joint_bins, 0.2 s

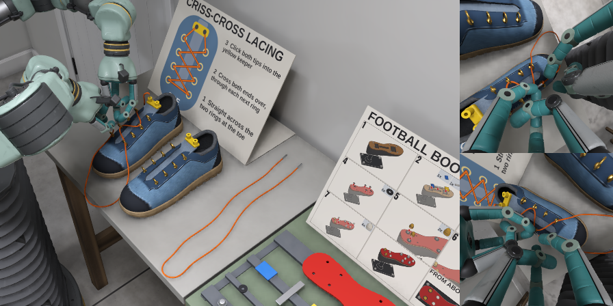R joints 126 20 -113 126 -121 60 69, 460 19 137, 46 33 -82, -72 -40 -56, 18, tips 0 24 115, 11 6 147, -12 7 146. L joints 101 29 -91 92 -88 92 -115, 485 37 120, -17 -41 -89, -82 -44 36, 11, tips 0 -28 100, 4 -3 145, -6 -4 145. Torso joints 203. Base. Camera 423 -1027 1000, 22 68 -70, 95 -31 0

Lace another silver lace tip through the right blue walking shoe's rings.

121 129 127 125 122 123 128 32 128 128 128 128 128 128 128 128 128 128 128 128 128 128 128 128 30 128 128 128 128 128 128 128 128 128 128 128 128 128
